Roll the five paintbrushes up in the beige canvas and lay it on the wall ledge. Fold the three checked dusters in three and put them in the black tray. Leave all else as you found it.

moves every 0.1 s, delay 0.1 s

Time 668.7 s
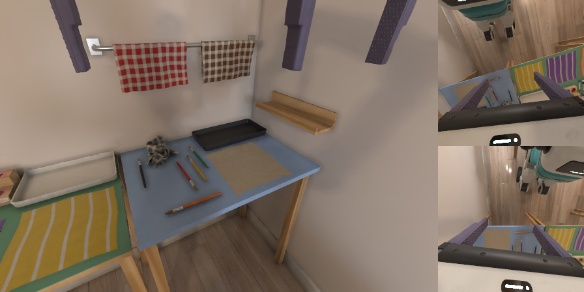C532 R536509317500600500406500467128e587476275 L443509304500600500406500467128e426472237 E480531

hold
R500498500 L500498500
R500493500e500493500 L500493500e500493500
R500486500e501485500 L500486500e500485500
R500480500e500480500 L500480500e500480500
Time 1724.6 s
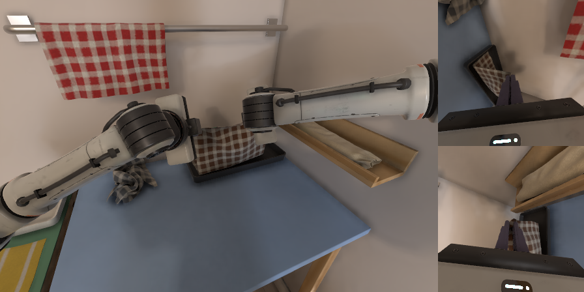C532 R536560390522543588519586453011e581510292 L487560370514544588481413547002e412562291 E500532

R499501502 L499500502
R498501504 L498500504
R497501507 L498500506500500499500
R496501509500500499500 L497499507
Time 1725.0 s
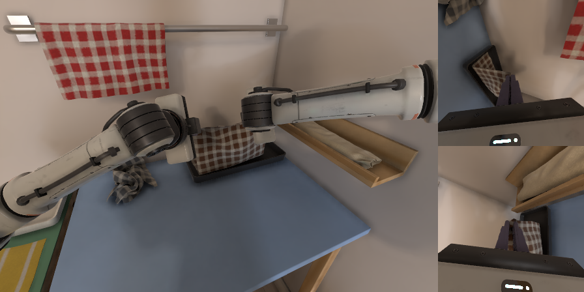C532 R535560391523543588519586453011e580510293 L486560371514544588481413547002e412562291 E500532

R496502509 L497499508
R496501510 L497499509499500500500
R496501510500500500500 L497499508
R495501509 L496499508500500499500e497496500
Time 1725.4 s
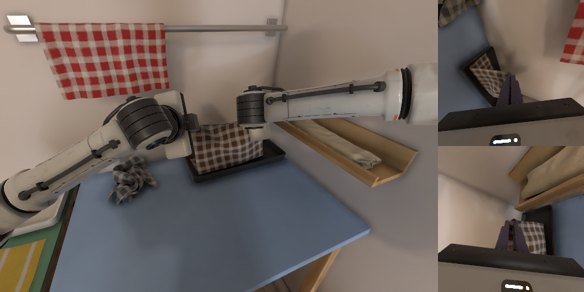C532 R533561396523542588519586453011e577512294 L485560375514545588481414547002e412562291 E500532

R496502509 L496500509500500499500
R496502510499500500500 L496502509499500499500
R496503509 L497503508
R496504508 L497504508499500500500
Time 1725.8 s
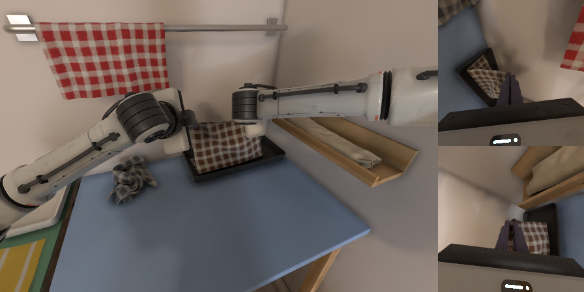C532 R531562400523544587519586452011e573514296 L483560379515546588480415548002e411560291 E500532

R496504509499500499500 L497504509499500500500
R497504509 L497503509
R497504508 L496504508499500499500
R497505508499500500500 L496505508
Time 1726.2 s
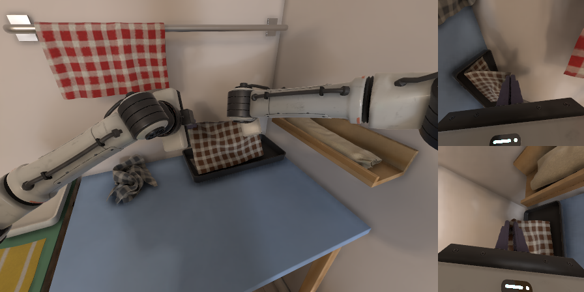C532 R530564404524544586520585451011e569517297 L482562382515547587480415549002e411561291 E500532

R496505508e489503502 L496506508499500500500
R496507508499500499500 L497507508498500500500
R497508508499500499500 L497508508498500499500
R497510508498499499500 L497509508
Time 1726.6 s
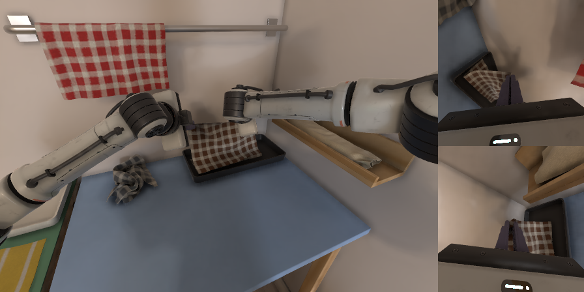C532 R528567407525546585521584449011e565519298 L480565386516549586479417551002e411561291 E500532

R497510508 L497510508499500499500
R497511507499500500500 L497511507498500499500
R497510508499500500500 L497511507
R497510508498500499500 L496510507499500500500
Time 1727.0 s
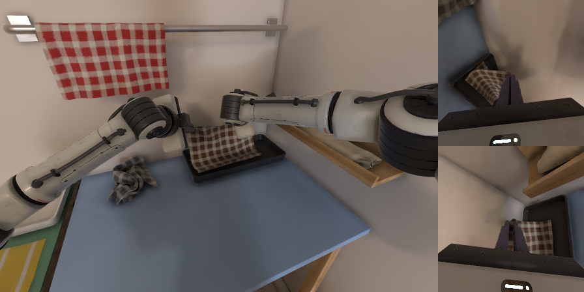C532 R527571411524548584521582447011e561524299 L479569390516550585478418553002e411562291 E500532

R497510507 L497510507498500499500
R497510506499500500500 L498510506
R497509505499500500500 L498510506499500500500
R497510505499500499500 L498510505499500500500
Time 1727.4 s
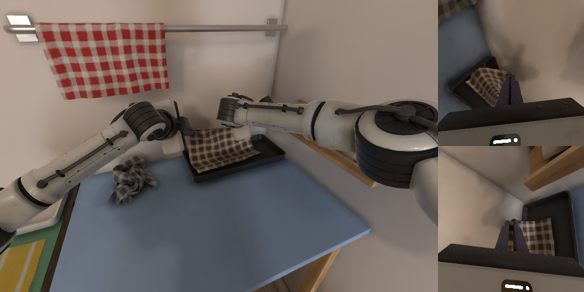C532 R526576414525549583522581445011e556529300 L478574393517552584477419555002e412563291 E500532

R498510505 L498510505
R499510505499500500500 L498510504499500499500
R498509505 L498510504
R498509504499500499500 L498508504499500500500
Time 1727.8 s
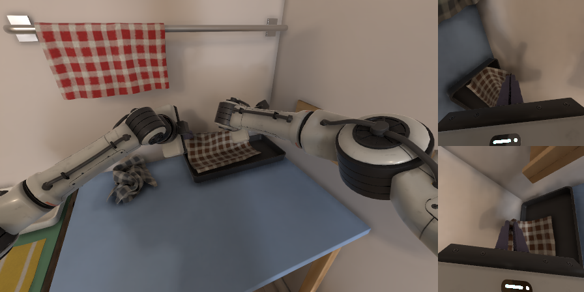C532 R525580416525551582522580444011e551533300 L477578395517553583477420556002e412565290 E500532

R498507503 L499507504499500500500
R499505502 L500505503
R499503502 L500503501499500500500
hold
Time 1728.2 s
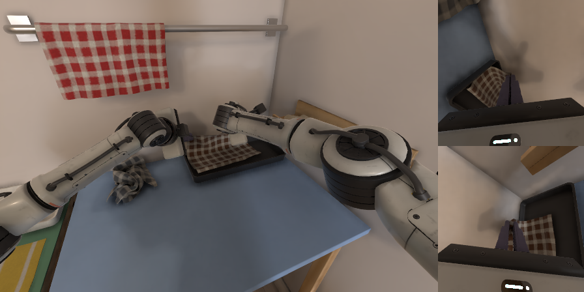C532 R524583417526551582523579444011e547537300 L476581396517554583477421557002e413566290 E500532

hold
L500500500
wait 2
R500500500499500500500 L500501500
R500501501 L499502501
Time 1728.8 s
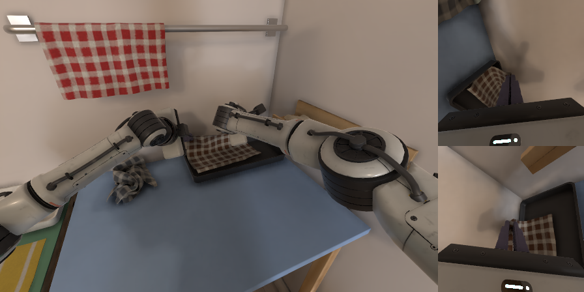C532 R524583418526551582523579443011e547538299 L476581396517554582477421557002e413566290 E500532

R500503502 L499503502
R499505502499500500500 L499505502499500499500
R499505501 L500505501
R500504500499500500500 L500505499499500499500
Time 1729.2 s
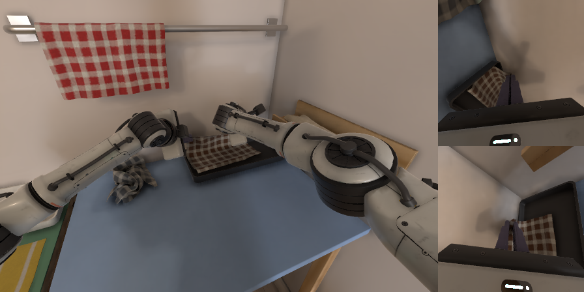C532 R524584418526552581523578442011e544540299 L476583397517555582476422557002e413566290 E500532

R501503498498500499500 L501504497498500499500
R501502496498500499500 L502503495
R502501495498500499500 L503502493498500500500
R504500494498500499500 L503502491497500500500
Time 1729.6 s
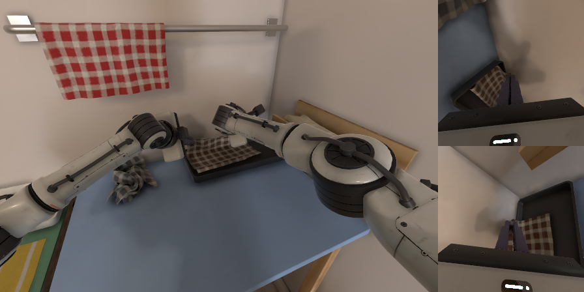C532 R524586417526554580524576440011e544540299 L477585395518556581475423559002e413567290 E500532

R503500493498500500500 L503501491497500499500
R503501492497500499500 L504501491498500499500
R503502493497500499500 L504503492498500499500
R503503494497500499500 L503504493497500499500
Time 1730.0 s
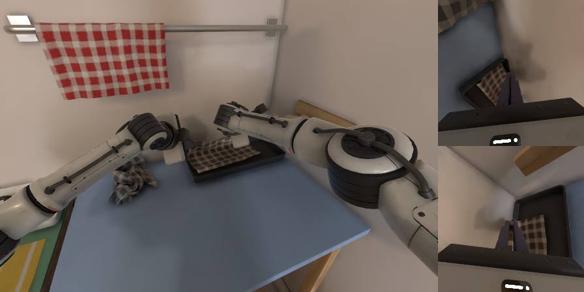C532 R526586414527556578525574438011e549537300 L478585392518559579475425562002e412567290 E500532

R503504494497500499500 L503504492497500499500
R502504493498500499500 L503504492497500499500
R502504493498500499500 L503505493497500499500
R503504494497500499500 L503505493497500499500
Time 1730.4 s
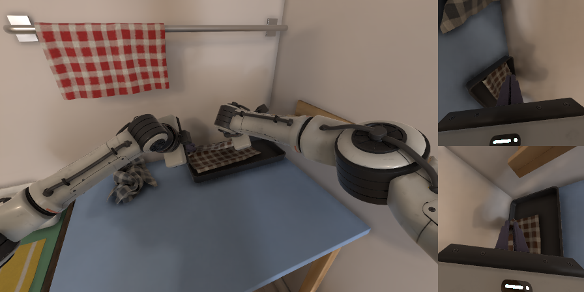C532 R527588411528559576527571435011e552536300 L480587388519562576473429565002e412568289 E500532

R503505494497500499500e502495500 L503506493497500499500
R502505494497500499500 L503505493498500499500
R502505494497500499500 L502506493498500499500
R502505494 L502507494497500499500
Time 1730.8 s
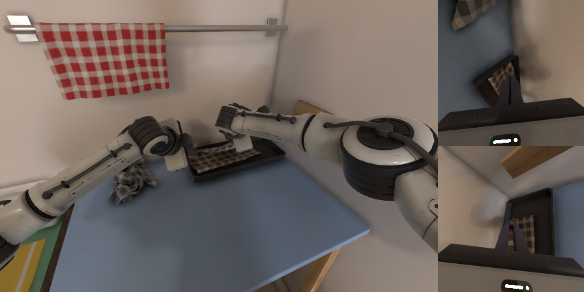C532 R528590408529562573528568432011e553534300 L481589385520564574472431567002e412568289 E500532

R502506495498500499500 L502506494497500499500
R503506495497500499500 L503506494498500499500
R502506495 L502506494498500499500
R502506495498501499500 L502507495498500499500
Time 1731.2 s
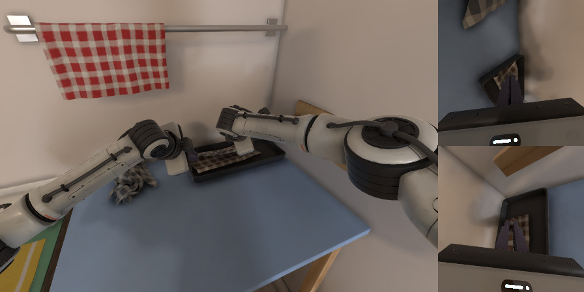C532 R529592406529564571529565430010e555534300 L482592382521567571471434570002e412570288 E500532

R502506495498501499500 L502507495498500499500
R501506495498500499500 L502506495498500499500
R503505496 L502505495498500499500
R502505497498500500500 L502505496
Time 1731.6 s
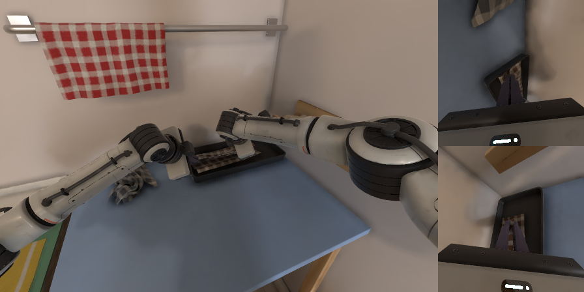C532 R530595404531565569529563428010e555534301 L483595380522568570470437572002e412571288 E500532

R501504498 L501505497499501500500
R500504498 L501504498
R500503498500500499500 L501503498499500500500
R501502499
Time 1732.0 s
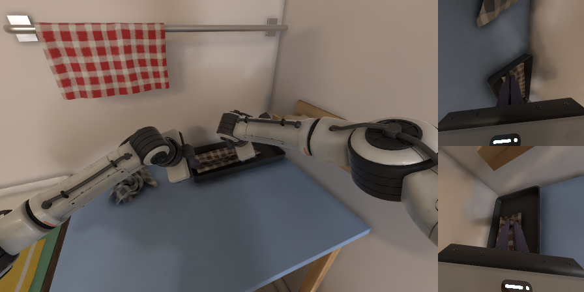C532 R530597403531566568529562427010e556535301 L483597379523569568470438573002e412572287 E500532

hold
hold
L500500500
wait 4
R501500499 L501501499
R502500498501500501500 L502501498501500500500
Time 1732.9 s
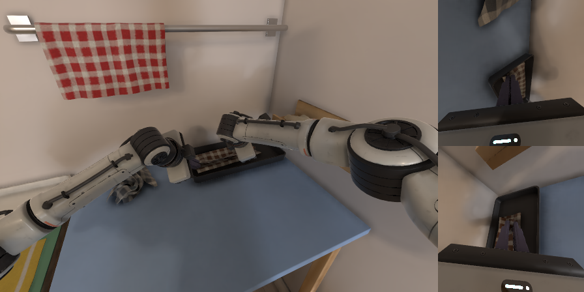C532 R530597403531566568530561427010e556535301 L483597378523569568470438573002e412572287 E500532

R503501498 L503500498
R503501499 L502500498501500500500
R502500499501499500500 L502501498
R502500498 L502501498501500500500
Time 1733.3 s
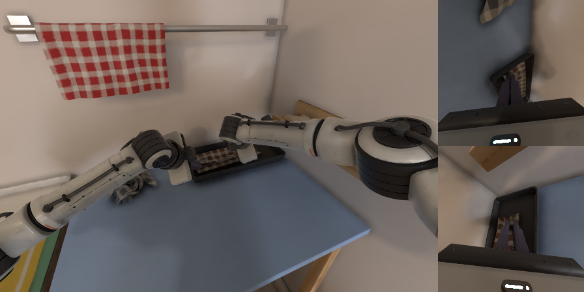C532 R531598402531566569529562427010e559534301 L484597378523569569470437572002e412572287 E500532

R502501498501500501500 L502500498501500501500
R502501498501500501510 L502500499501500501510
L501500500501500500505
R501500500501500500505 L501500500500500500507
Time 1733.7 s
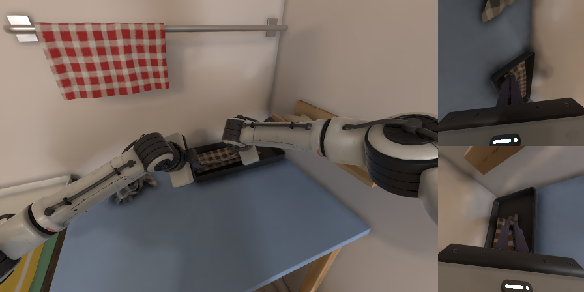C532 R533598401529565570529564429010e562533301 L485598377522567570471436571002e412573287 E500532

R500499501 L500499501
R500499501 L500498501
R499499501499500500504 L499498501500500500505
R499499501499500500507 L499498502500500500510
